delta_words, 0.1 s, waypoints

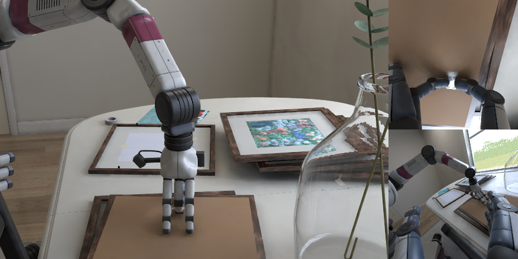R -340 295 645, 52 7 85, 82 24 -52, 126, tips 0 -75 145, 23 74 147, 0 74 147, -23 74 147. L -33 546 890, 1 100 -2, 3 2 100, 8, tips 0 11 129, 23 -97 134, 0 -14 130, -23 -96 134. Camera 1333, 0 38 93, 100 1 0

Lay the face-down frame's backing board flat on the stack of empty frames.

R right 1 L left 1 down 4 away 1 tipaway 2 open 22t500515501i500496496m500492500r500493495
